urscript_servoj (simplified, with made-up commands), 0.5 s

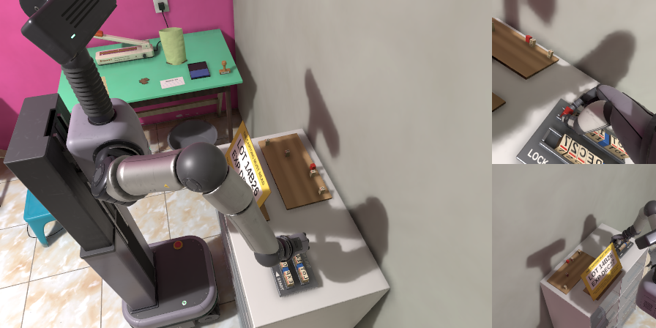R joints 134 26 -22 107 93 -36 -114, 475 -283 38, 0 38 -92, 100 2 1, 2, tips 14 29 104, 13 51 105, 6 37 53, -8 37 47. Torso joints 813. Base. Camera 264 -672 899, 14 63 -76, 97 -23 -2
servoj([2.3339, 0.4614, -0.3794, 1.8627, 1.6228, -0.6242, -1.9814])
rq_move(248)
set_thumb([0.014, 0.029, 0.104])
set_index([0.013, 0.051, 0.105])
set_middle([0.006, 0.037, 0.053])
set_ring([-0.008, 0.037, 0.047])
set_torso([0.813])
set_base([0.000, 0.000, 0.0000])

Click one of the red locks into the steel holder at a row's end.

servoj([2.3473, 0.4543, -0.3861, 1.8711, 1.6102, -0.6200, -1.9648])
rq_move(255)
set_thumb([0.018, 0.066, 0.080])
set_index([0.022, 0.013, 0.078])
